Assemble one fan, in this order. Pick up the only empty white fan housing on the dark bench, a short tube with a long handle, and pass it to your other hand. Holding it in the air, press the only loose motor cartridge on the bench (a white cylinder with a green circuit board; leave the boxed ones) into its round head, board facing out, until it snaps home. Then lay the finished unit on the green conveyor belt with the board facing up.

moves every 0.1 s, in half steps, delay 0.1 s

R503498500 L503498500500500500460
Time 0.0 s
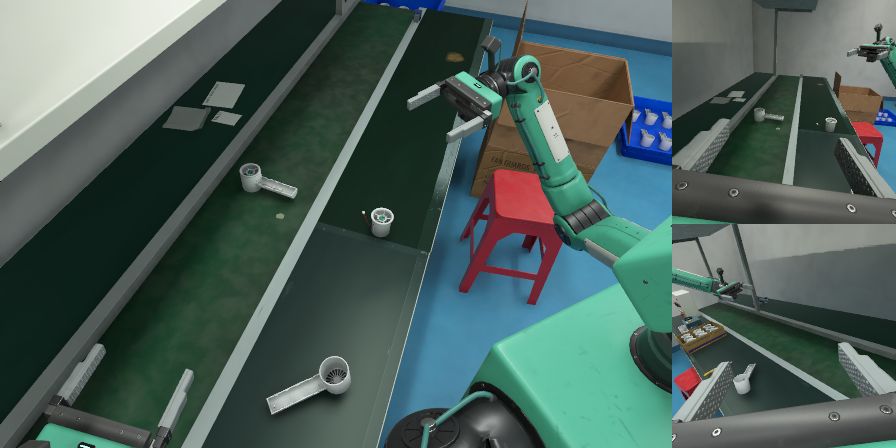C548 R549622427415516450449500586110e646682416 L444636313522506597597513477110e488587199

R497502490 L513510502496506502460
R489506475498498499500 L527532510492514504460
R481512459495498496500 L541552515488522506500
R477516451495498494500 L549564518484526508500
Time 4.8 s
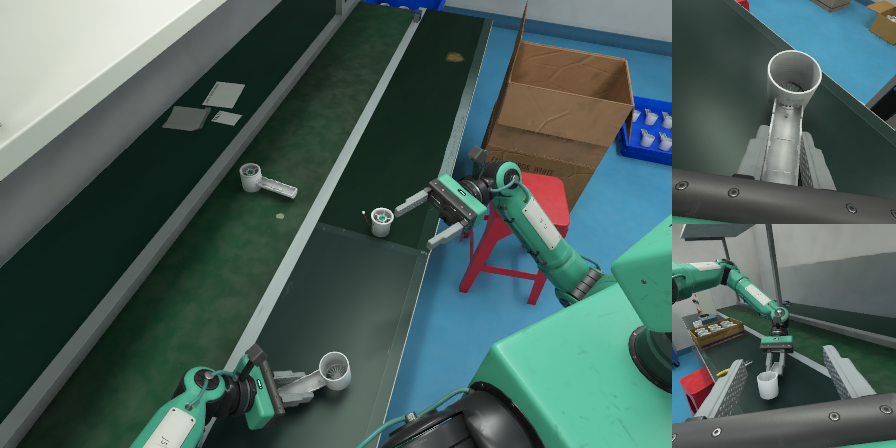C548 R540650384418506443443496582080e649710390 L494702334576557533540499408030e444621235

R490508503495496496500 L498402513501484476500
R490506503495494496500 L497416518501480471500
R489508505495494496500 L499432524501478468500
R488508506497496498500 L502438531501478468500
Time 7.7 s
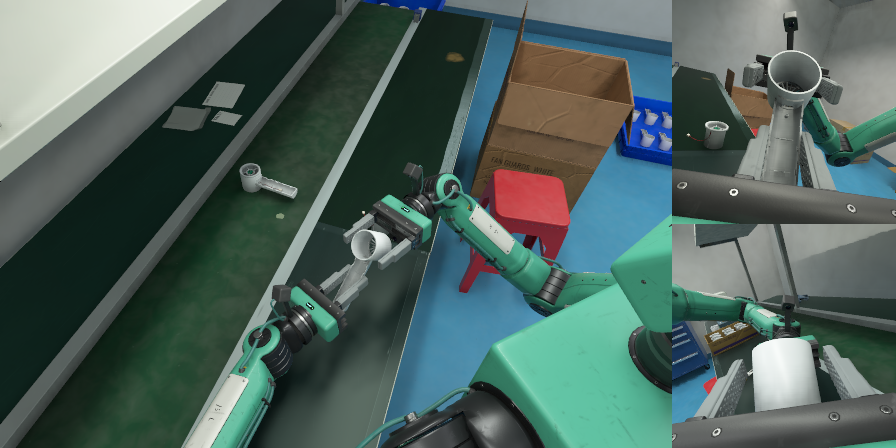C548 R516659375426506433433509574080e629710388 L518671374572490568568489427030e447669249

R493500490
hold
hold
R503498500500500500460
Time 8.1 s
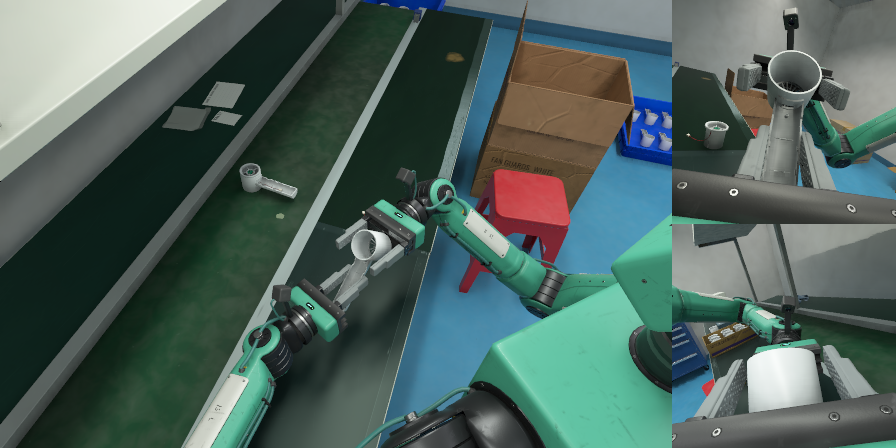C548 R514659373426506433433509574080e628710388 L518671374572490568568489427030e447669249

R503498500500500500460
R503498500500500500460
R503498500500500500490
R503498500500500500490
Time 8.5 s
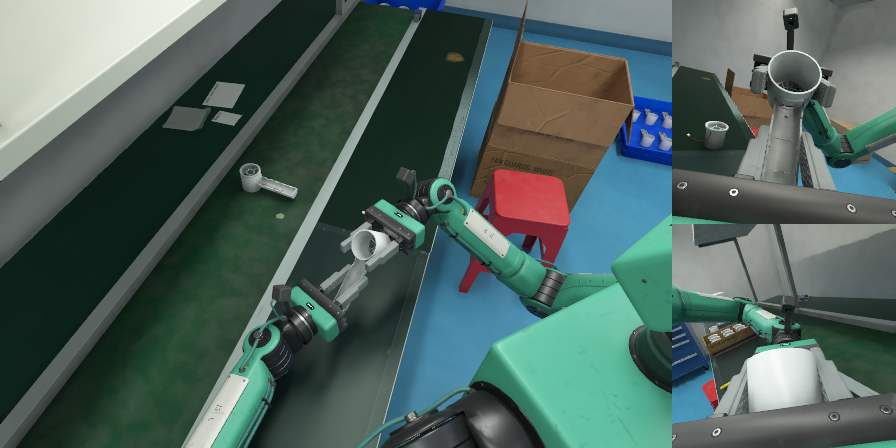C548 R514659373426506433433509574054e628710388 L518671374572490568568489427030e447669249

R504498498500500500490
hold
hold
R501498498
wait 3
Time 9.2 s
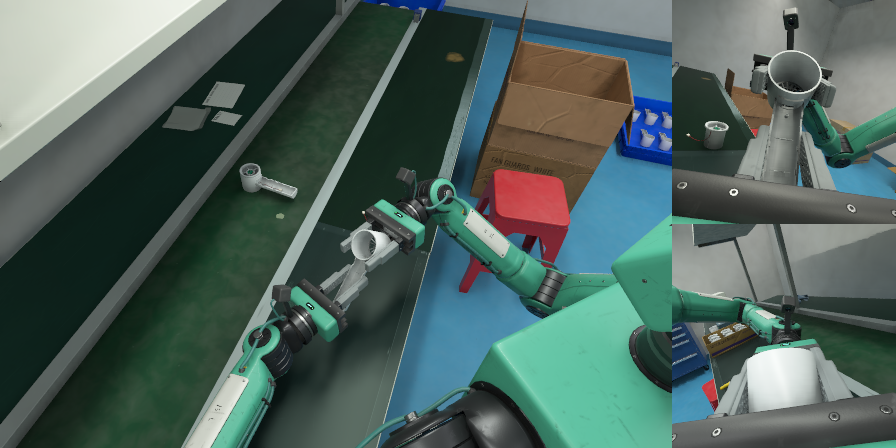C548 R514659373426506433433509574054e628710388 L518671374572490568567489427030e447669249

L503498500500500500540
L503498500500500500540
L503498500499500502537
hold
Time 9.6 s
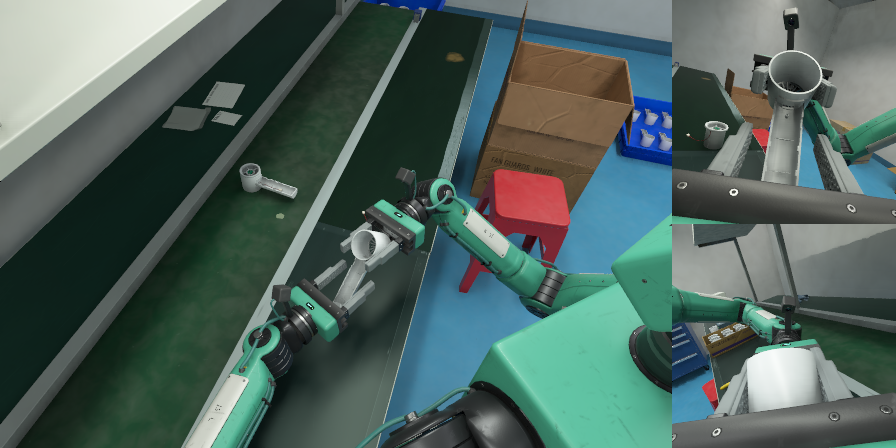C548 R514659373426506433433509574054e628710388 L518671374572490568568489427072e446669249

hold
hold
L491492488
L470482470
